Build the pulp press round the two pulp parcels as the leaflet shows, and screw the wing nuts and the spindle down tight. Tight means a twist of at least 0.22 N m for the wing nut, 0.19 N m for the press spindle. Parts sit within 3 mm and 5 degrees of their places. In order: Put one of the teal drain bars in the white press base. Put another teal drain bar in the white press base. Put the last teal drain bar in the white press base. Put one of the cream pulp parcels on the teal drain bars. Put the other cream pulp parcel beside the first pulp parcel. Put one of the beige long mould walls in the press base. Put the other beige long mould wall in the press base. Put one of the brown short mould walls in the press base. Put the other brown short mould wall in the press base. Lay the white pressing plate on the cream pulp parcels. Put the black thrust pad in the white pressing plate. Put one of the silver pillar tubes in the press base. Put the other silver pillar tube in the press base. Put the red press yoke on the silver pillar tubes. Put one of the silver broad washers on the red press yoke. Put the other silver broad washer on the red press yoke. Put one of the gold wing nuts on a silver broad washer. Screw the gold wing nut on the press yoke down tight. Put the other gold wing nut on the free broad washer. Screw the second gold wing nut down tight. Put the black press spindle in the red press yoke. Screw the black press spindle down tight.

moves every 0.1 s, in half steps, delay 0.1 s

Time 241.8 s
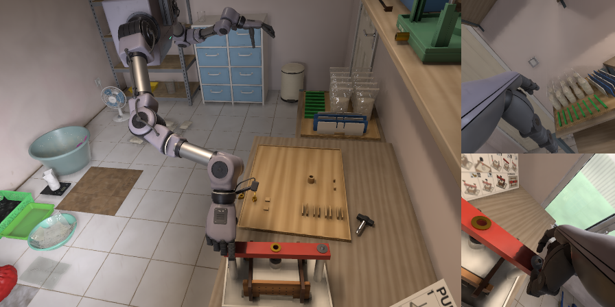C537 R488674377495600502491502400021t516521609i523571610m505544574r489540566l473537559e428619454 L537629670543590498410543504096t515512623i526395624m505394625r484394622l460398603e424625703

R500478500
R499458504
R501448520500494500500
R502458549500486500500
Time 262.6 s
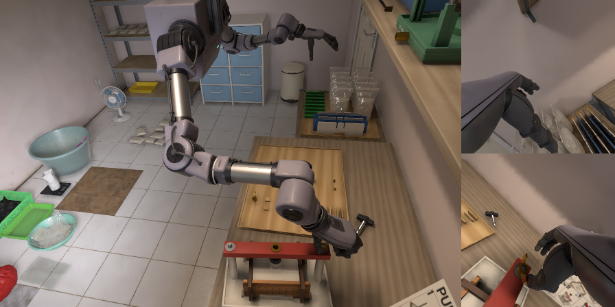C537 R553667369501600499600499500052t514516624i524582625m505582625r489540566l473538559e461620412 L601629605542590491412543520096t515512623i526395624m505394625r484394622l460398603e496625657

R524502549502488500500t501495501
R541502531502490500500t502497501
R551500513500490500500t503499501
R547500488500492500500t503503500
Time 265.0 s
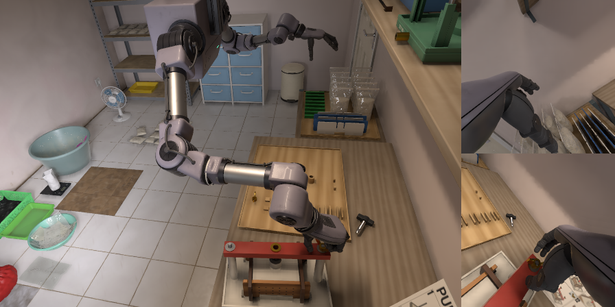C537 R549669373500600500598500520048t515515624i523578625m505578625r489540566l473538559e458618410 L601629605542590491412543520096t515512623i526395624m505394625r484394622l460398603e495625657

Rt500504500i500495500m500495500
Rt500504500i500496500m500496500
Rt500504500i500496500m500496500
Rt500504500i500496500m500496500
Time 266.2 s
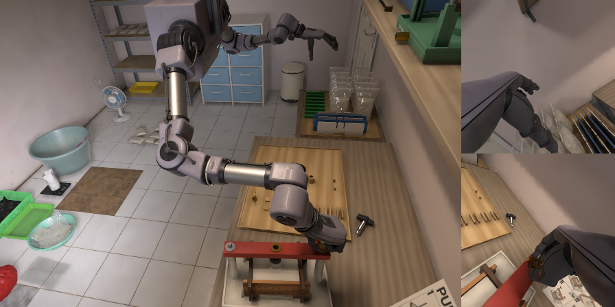C537 R549669372500600500598500520019t515528624i522562625m505562625r489540566l473538559e459618410 L601629605542590491412543520096t515512623i526395624m505394625r484394622l460398603e495625657

Rt500504500i500501500m500501500
Rt500504500i500501500m500501500
Rt500506498i500496498m500496498
Rt502519493i499486496m500488495r500500498l500500498
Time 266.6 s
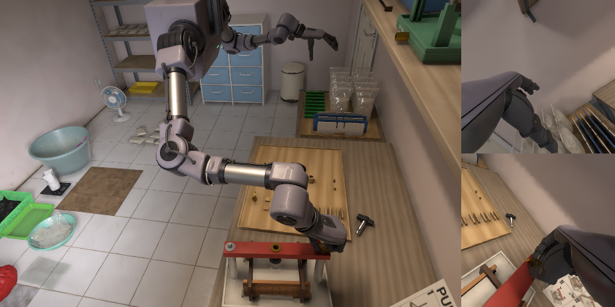C537 R549669372500600500598500520015t515532624i522562626m505562625r489540566l473538559e459618410 L601629605542590491412543520096t515512623i526395624m505394625r484394622l460398603e495625657

Rt504531485i498479492m500481491r500500497
Rt505535483i498479492m500479490l500500497
R498500500r500500497
Rm500479489r500500497l500500498
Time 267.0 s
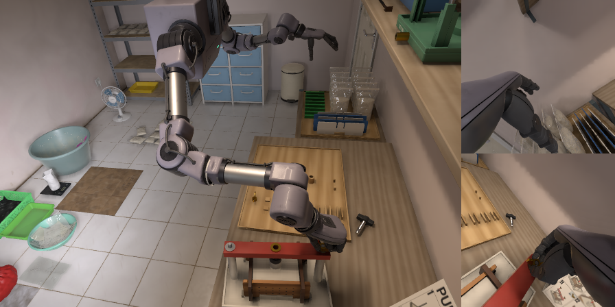C537 R549669372500600500598500520011t515534624i522559625m505561626r489540563l473538557e459618410 L601629605542590491412543520096t515512623i526395624m505394625r484394622l460398603e495625657

Rl500500498
Rt505535482r500500497l500500498
hold
R498502500500502502500r500501497l500501498
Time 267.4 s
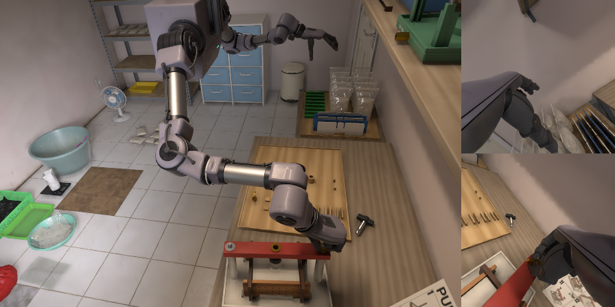C537 R549669372500600500598499520011t514534624i521559625m505561626r489540559l473538555e458618410 L601629605542590491412543520096t515512623i526395624m505394625r484394622l460398603e495625657

R498502500500524502500
R500502502500552502500t505531485i499482492m500481490l500501498
R500502500500574502500t507535482i498481491m500479488r500501499l500501498
R500502498500588500500
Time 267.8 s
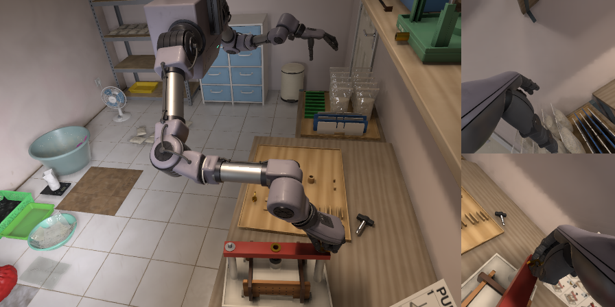C537 R549669373500600500600500496011t511534624i521558625m505561626r488541557l473539553e454618410 L601629605542590491412543520096t515512623i526395624m505394625r484394622l460398603e495625657

R500502498500600500500i499482492m500478488r500501499l500501499
R500500498500606500500t511535482r500501499l500501499
R501500496498612502500
R501500496498612502500
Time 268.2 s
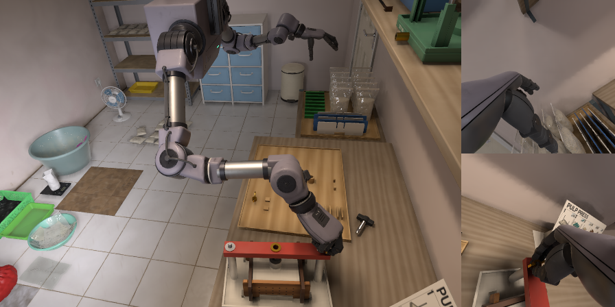C537 R550669373501600501573500432010t509534623i521557625m505562626r488542556l472540551e454628418 L601629606542590491412543520096t515512623i526395624m505394625r484394622l460398603e495625657

R499500496500598502500t515536482i499485494
R495500495500572502500t516537481i499489495m500476487
R493500495499550504500t517538482i500498500
R492500497499540504500
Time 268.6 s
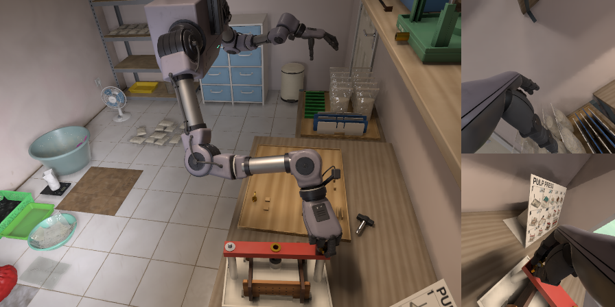C537 R551669373502600500521500402006t508534623i520546621m505563626r488543556l472540551e470639431 L602629606542590491412543520096t515512623i526395624m505394625r484394622l460398603e495625657

R492500497499528504500t518538481m500474487
Rt512538482i499491495m500474488
hold
hold
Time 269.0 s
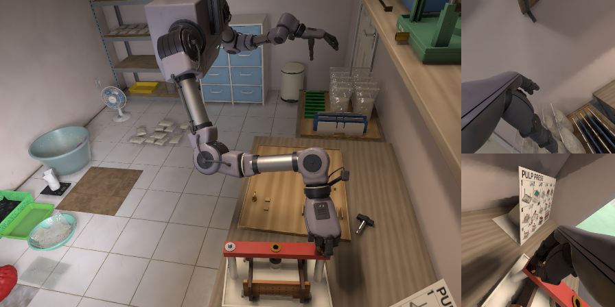C537 R551669373501600500507500400005t506534623i520545621m505564627r488543556l472540551e477640434 L602629605542590491412543520096t515512623i526395624m505394625r484394622l460398603e495625657

R490502496
hold
Rt513537483i500498500m500475488
R490502496502498502500t513532486i500502502m500476489r500500501l500500501
R489502496502488502500t510514496i501515506m500489495r500499505l500499504
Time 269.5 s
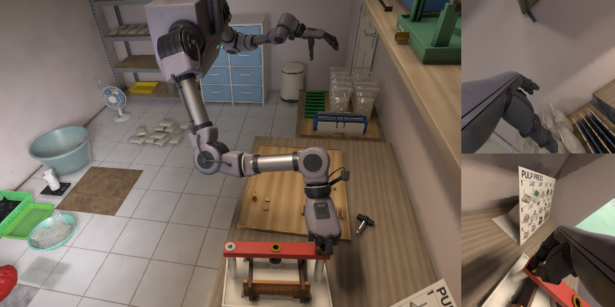C537 R551669373501600499507499400002t505535623i520539618m505564627r488543556l472540551e477640434 L602629606542590491412543520096t515512623i526395624m505394625r484394622l460398603e495625657

R489502496502480502500t509493501i502527507m500503498r500498508l501498508
R489502496500476502500t508487501i502524505m500507498r500500507
R489500494500476502500t507486501i502527506m500507498r500499505l500499505
R489498492500474502500t507488501i503532507m500506499r500499503
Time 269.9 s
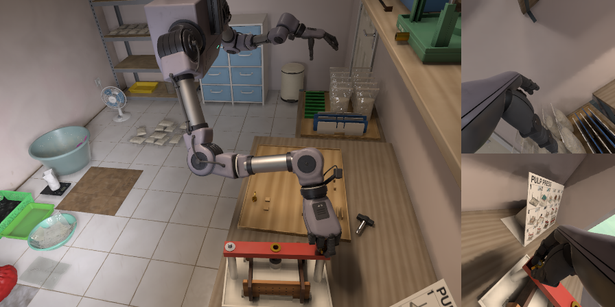C537 R551669374501600500523500403016t513527624i521547618m505569626r489541563l473538558e472639432 L602629606542590491412543520096t515512623i526395624m505394625r484394622l460398603e495625657

R491488490500470502500t502496500i503538506m500503499
R493476493502466500500t500502500i503532504m500498500
R500458500502468498500t499503500i500503501m500498501r500500501
R501454504500476500500t499502500i499490500
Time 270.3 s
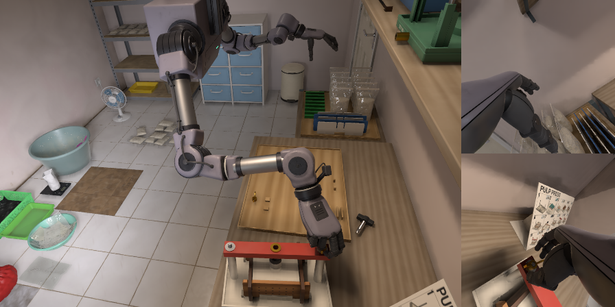C537 R549665372500600500544500410042t516522624i524585625m505572625r489540566l473538559e465636427 L601629605542591491412543520096t515512623i526395624m505394625r484394622l460398603e496625657

R490462521500482500500i499486500
R475476551500482500500
R460490580502476500500
R451502599502472500500
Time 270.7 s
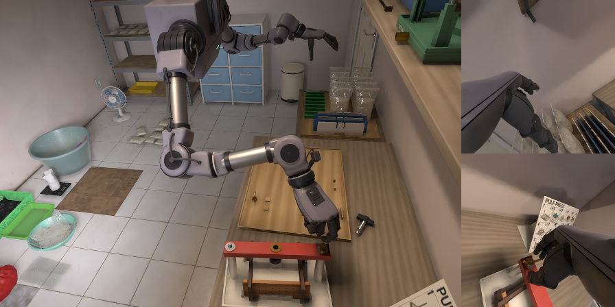C537 R546658379500600499557499417034t515523624i523572625m505571626r489540566l473538559e456631420 L601629605542590491412543520096t515512623i526395624m505394625r484394622l460398603e496625657

R447512607502470500500
R449524607502470498500
R451538607504470499500
R450548605504470501500
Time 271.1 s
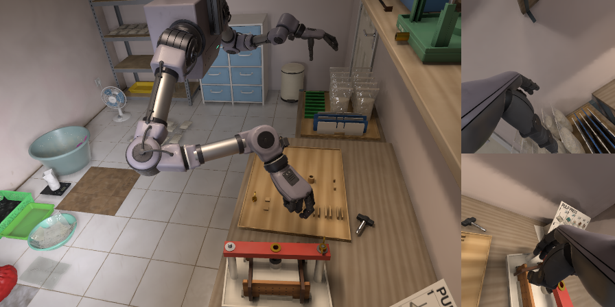C537 R535662401500600499573499432034t515523624i523571626m505571626r489540566l473538559e436620415 L601629605542591491412543520096t515512623i526395624m505394625r484394622l460398603e496625657

R453554599502472500500
R453558599502472500500
R455558596502474500500
R453560596502474500500
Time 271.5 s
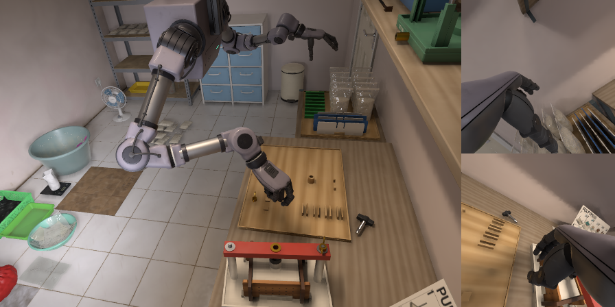C537 R524673422500600499585500448034t515523624i523571626m505571626r489540566l473538559e422628428 L601629605542590491412543520096t515512623i526395624m505394625r484394622l460398603e496625657

R453558596502474500500
R453558596500474500500
R454556594500474500500
R459552586502476500500
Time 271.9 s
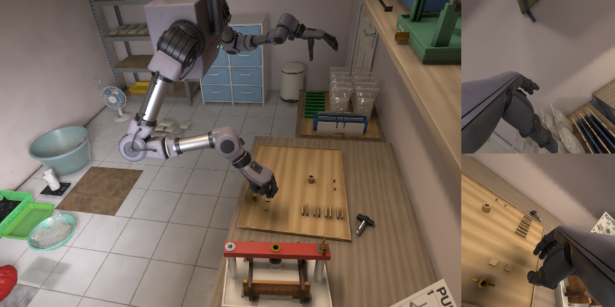C537 R514685442500600499594500465034t515523624i523571626m505571626r489540566l473538559e412641460 L601629605542590491412543520096t515512623i526395624m505394625r484394622l460398603e496625657

R467540565502480500500
R476530547502486500500
R485518526500492500500
R494508511
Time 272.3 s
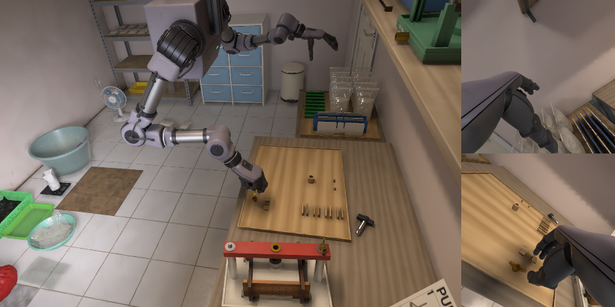C537 R507693455500600500597500477034t515523624i523571626m505571626r489540566l473538559e407641483 L601629605542590491412543520096t515512623i526395624m505394625r484394622l460398603e496625657

hold
hold
R500500500
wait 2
R503514505
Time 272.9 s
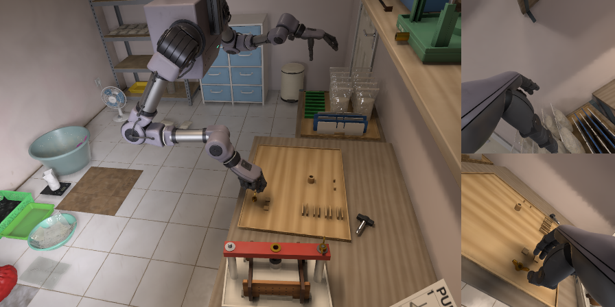C537 R507694456500600500598500478034t515523624i523571626m505571626r489540566l473538559e406640486 L601629605542590491412543520096t515512623i526395624m505394625r484394622l460398603e495625657

R505530507
R508544512502498500500
R508550512
R507546509
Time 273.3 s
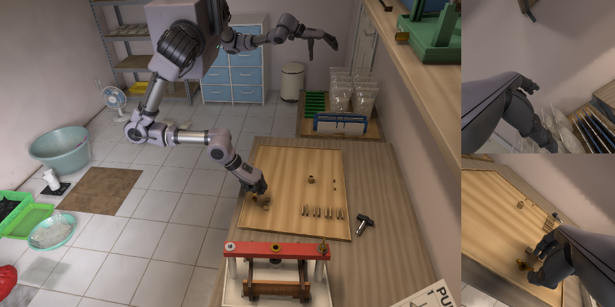C537 R508699457500600500598500479034t515523624i523571626m505571626r489540566l473538559e408642488 L601629605542590491412543520096t515512623i526395624m505394625r484394622l460398603e495625657

R503538507
R502532502
R500526500
hold
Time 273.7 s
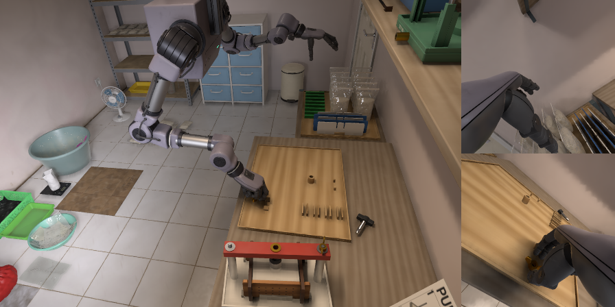C537 R509708458500600501598500479034t515523624i523571626m505571626r489540566l473538559e411643491 L601629605542590491412543520096t515512623i526395624m505394625r484394622l460398603e495625657

R500504502
hold
R500502500t500502500i500496500m500496500
Rt500506500i499493500m500492500
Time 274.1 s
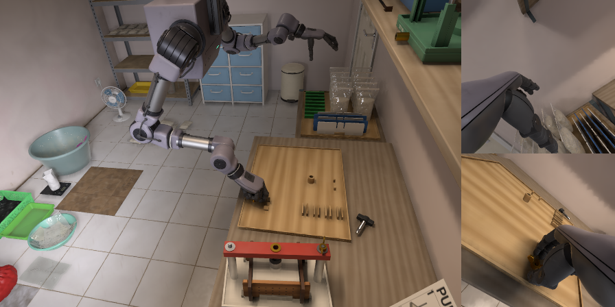C537 R509710459500600501598500479034t515523624i523571626m505571626r489540566l473538559e412644491 L601629605542590491412543520096t515512623i526395624m505394625r484394622l460398603e495625657

Rt500509500i499490500m500489500
Rt500511500i499494500m500494500
Rt500504500i499494500m500494500
Rt500503500i500495500
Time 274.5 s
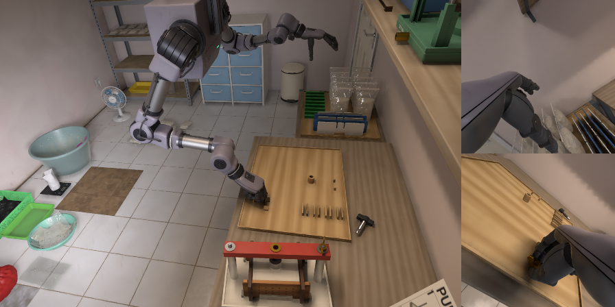C537 R509710458500600501598500479017t515530624i522563626m505562626r489540566l473538559e412644491 L601629605542590491412543520096t515512623i526395624m505394625r484394622l460398603e495625657

Ri500498499m500498499
Rt501508498i500497499m500497498r500500498l500500499
Rt501514496i500495498m500495497r500500497l500500497
Rt501514495i500494498m500494497
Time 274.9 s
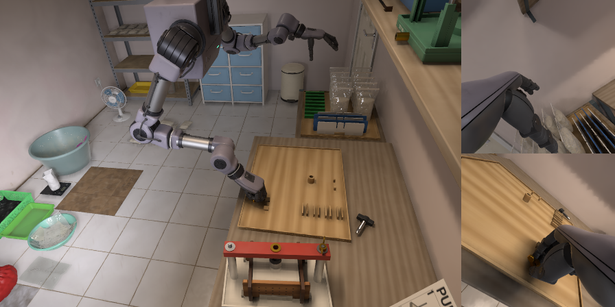C537 R509710459500600501598500479013t515532625i522560625m505560625r489540566l473538559e412644491 L601629605542590491412543520096t515512623i526395624m505394625r484394622l460398603e495625657

Rt501514495i499492497m500492497r500500497
R500490498t501511497i499494498m500493498r500500497l500500498
R501470496500498500500t501508498i500495499m500494498l500500498
R510452477500492500500r500500497l500500498
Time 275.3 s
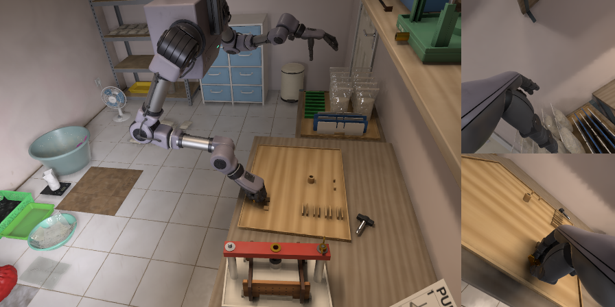C537 R509709458500600501598500479011t515534624i522560625m505560625r489540562l473538556e411644491 L601629605542590491412543520096t515512623i526395624m505394625r484394622l460398603e495625657

R527444448500484500500l500501498
R540442422500476500500t501510497r500501497l500501498
R546440408500472500500
R547438404500470500500r500501498l500501498
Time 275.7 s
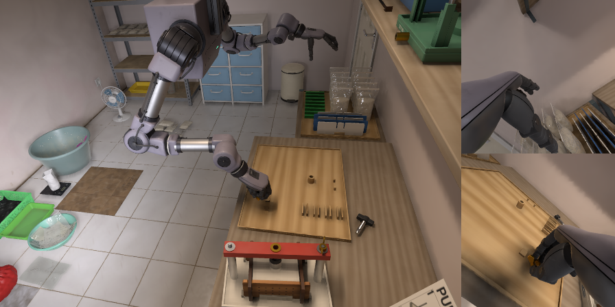C537 R513698449500600500599500490011t515533624i522559625m505560626r489540559l473539553e411643469 L601629605542590491412543520096t515512623i526395624m505394625r484394622l460398603e495625657

R549440403500470500500
R547440402500470500500r500501498l500501498
R549440405500470498500t501512496i500495498m500493497
R547440404500470498500t501513496i500494498r500501499
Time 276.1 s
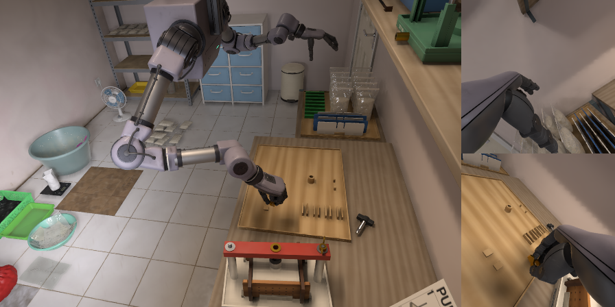C537 R524686429499600500599501512011t515533624i522559625m505560626r488542557l472540551e420623425 L601629605542590491412543520096t515512623i526395624m505394625r484394622l460398603e496625657

R547442404500472500500t501514496m500492497r500501500
R547442402500472500500
R549440403500470500500
R547442404500470500500m500492496
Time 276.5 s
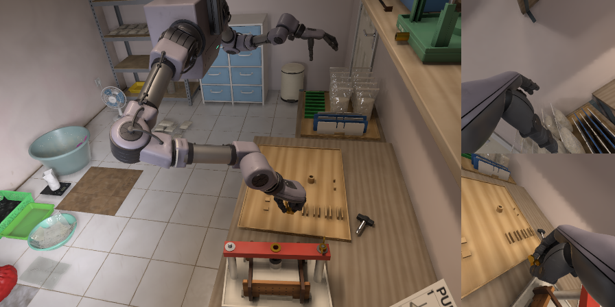C537 R534673408500600500594500533011t515534624i522559625m505560626r488543556l472540551e435597403 L601629605542590491412543520096t515512623i526395624m505394625r484394622l460398603e495625657

R549444405500468500500
R549456403500468500500
R548470407500470500500
R541486424500474502500
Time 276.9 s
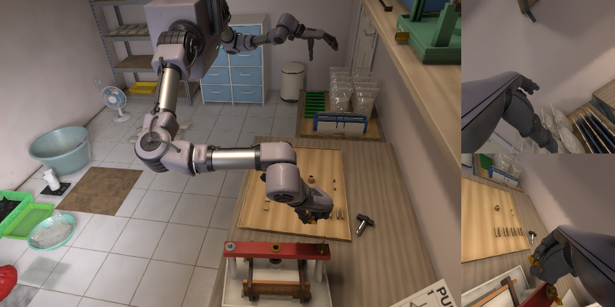C537 R545662387501600500585499553010t515534624i522559625m505560625r488543556l472540551e452610406 L601629605542590491412543520096t515512623i526395624m505394625r484394622l460398603e495625657

R529496446499482504500
R518502467499488504500
hold
Rt501511496i500495498m500493497
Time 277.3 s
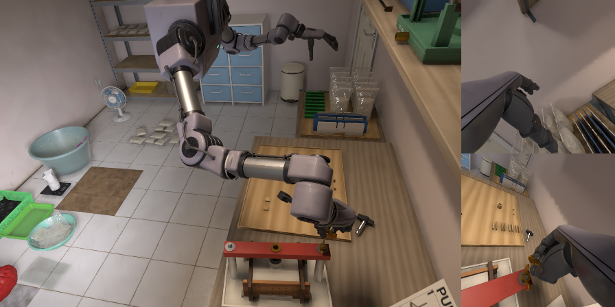C537 R552659375501600502576498565010t515534624i521559625m505560625r488543556l472540551e476614411 L601629605542590491412543520096t515512623i526395624m505394625r484394622l460398603e495625657

Rt501509497i500496499
R500502500498500500500m500494498
R500500500i500497499
hold
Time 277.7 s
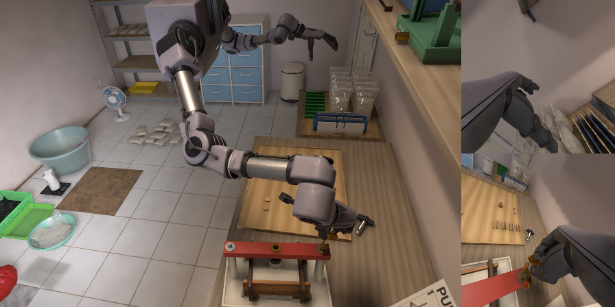C537 R552660375500600501576500565011t515534624i521559625m505560625r488543556l472540551e477615411 L601629605542590491412543520096t515512623i526395624m505394625r484394622l460398603e495625657

hold
B497500500
B488498500
B474496500
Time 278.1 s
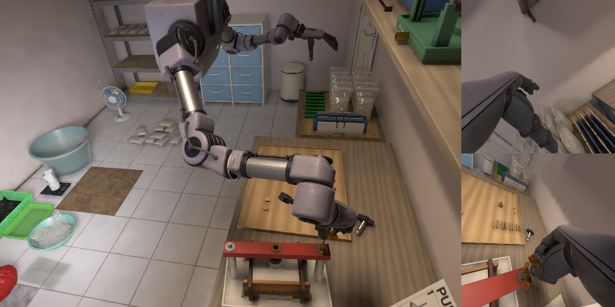C537 R552659375500600500576500565011t515534624i522559625m505560626r488543556l472540551e476615411 L601629605542590491412543520096t515512623i526395624m505394625r484394622l460398603e495625657

B461494499
B451492499
B444491499
B438490499
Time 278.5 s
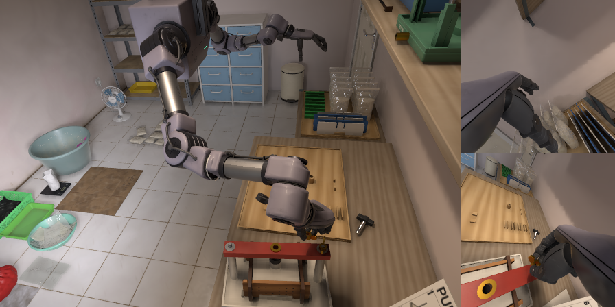C537 R536660376500600500576500565011t515534624i522559625m505560626r488543556l472540551e461615412 L586629606541591491412542520096t515512623i526395624m505394625r484394622l460398603e481625658

B436489499
B437489499
B443491499
B452492499
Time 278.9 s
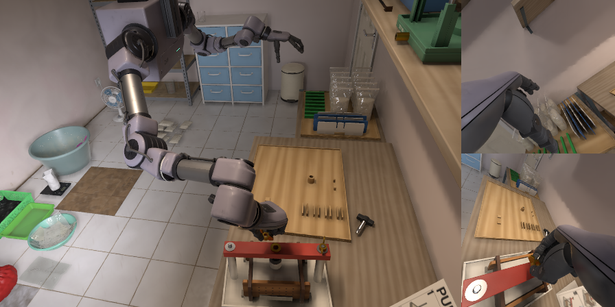C537 R508660377500600500576500565011t515534624i522559625m505560626r488543556l472540551e433615413 L559629607541591491412542520096t515512623i526395624m505394625r484394622l460398603e454625659

B461494499
B472495499
B485498500
hold
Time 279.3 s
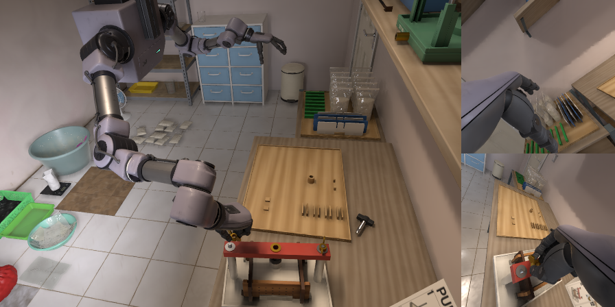C537 R490660377500600500576500565011t515534624i522559625m505560626r488543556l472540551e416615414 L541629608541591491412542520096t515512623i526395624m505394625r484394622l460398603e437625660

hold
hold
hold
hold
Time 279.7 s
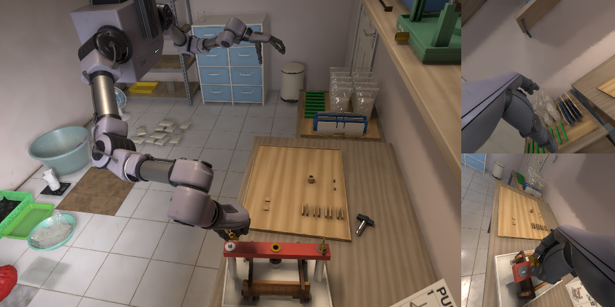C537 R490660378500600500576500565011t515534624i522559625m505560626r488543556l472540551e415615414 L541629608542590491412543520096t515512623i526395624m505394625r484394622l460398603e436625660

hold
Rt500509498m500493497
hold
hold
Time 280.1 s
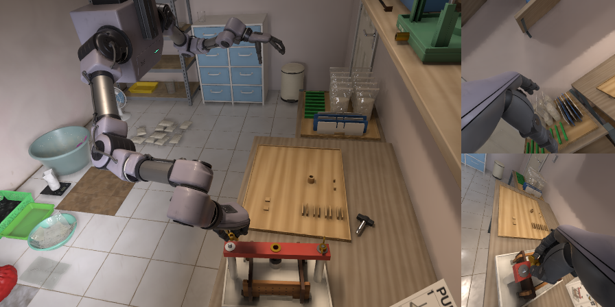C537 R490660378500600500576500565011t515533624i522559625m505560626r488543556l472540551e415615414 L541629608542590491412543520096t515512623i526395624m505394625r484394622l460398603e436625660

hold
hold
R494506501494500497500
R489512502490500496500
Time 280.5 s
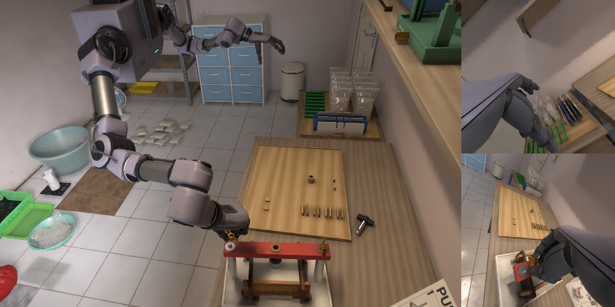C537 R490660378500600500576500565011t515533624i522559625m505560626r488543556l472540551e415615414 L541629608542590491412543520096t515512623i526395624m505394625r484394622l460398603e435625660

R489516504492500497500
R495512503496500497500
R500510502
R500510500
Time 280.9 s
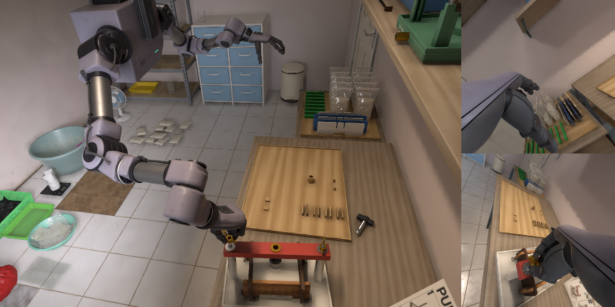C537 R488662378503600495576501565011t515533624i522559625m505560626r488543556l472540551e409616414 L541629608542590491412543520096t515512623i526395624m505394625r484394622l460398603e435625660

R500512500
R500512500
R500512500
R500512500
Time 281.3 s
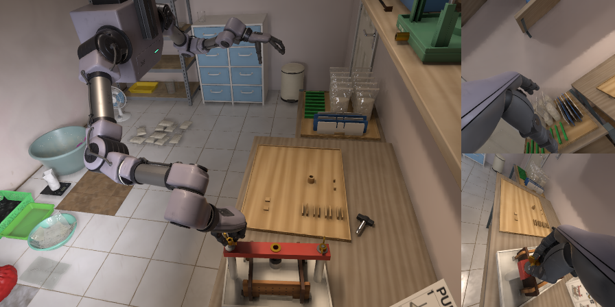C537 R488665378503600495576501565011t515533624i522559625m505560626r488543556l472540551e409617414 L541629608542590491412543520096t515512623i526395624m505394625r484394622l460398603e435625660

R500514500
R500514500
R500510500t501510496m500493496
hold
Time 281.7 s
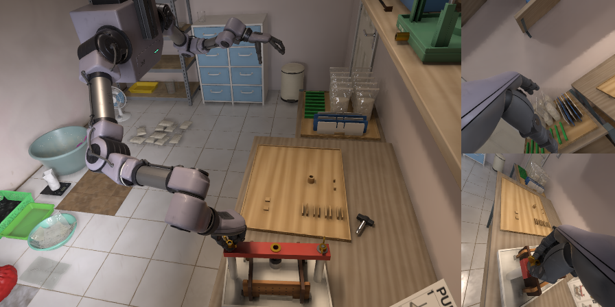C537 R488668378503600495576501565011t515533625i521559625m505559625r488543556l472540551e410618415 L541629608542590491412543520096t515512623i526395624m505394625r484394622l460398603e435625660

Rt501512496m500493497
Rt501514496i500497499
R500502500498504500500t501518494i500494498m500491496
R502502500498528500500t503529488i499488496m500485493r500500501l500500501
R502504500500554500500t504536482i499484494m500481490
